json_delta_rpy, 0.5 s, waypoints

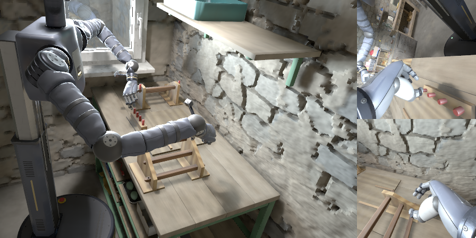R 631 -157 234, -18 52 -84, 94 34 0, 36, tips 15 21 124, 24 73 125, 7 72 125, -10 40 66, -21 39 60. L 340 255 140, 34 -16 -93, 38 93 -2, 12, tips 15 -28 124, 16 -66 125, 6 -43 74, -9 -40 66, -21 -39 60. Base. Camera 368 -1132 907, 14 85 -51, 99 -10 12

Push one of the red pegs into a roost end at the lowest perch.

{"right": {"position": {"x": 0.1, "y": -0.1, "z": -0.1}, "thumb": {"thumb_x": 0.1, "thumb_y": -0.6, "thumb_z": 0.0}, "index": {"index_x": 0.0, "index_y": 0.9, "index_z": 0.0}, "middle": {"middle_x": 0.0, "middle_y": -0.1, "middle_z": 0.0}, "ring": {"ring_x": -0.1, "ring_y": 0.2, "ring_z": -0.5}, "little": {"little_x": 0.2, "little_y": 0.0, "little_z": 0.0}}, "left": {"position": {"x": -6.8, "y": 92.0, "z": -38.3}, "rotation": {"roll": 2.1, "pitch": 1.6, "yaw": 14.7}, "grip": 0.13, "thumb": {"thumb_x": 0.1, "thumb_y": 0.2, "thumb_z": 0.0}, "index": {"index_x": -0.2, "index_y": -0.4, "index_z": 0.1}, "middle": {"middle_x": -0.1, "middle_y": 0.1, "middle_z": 0.0}, "ring": {"ring_x": 0.0, "ring_y": 0.0, "ring_z": 0.1}, "little": {"little_x": 0.3, "little_y": 0.0, "little_z": 0.6}}}
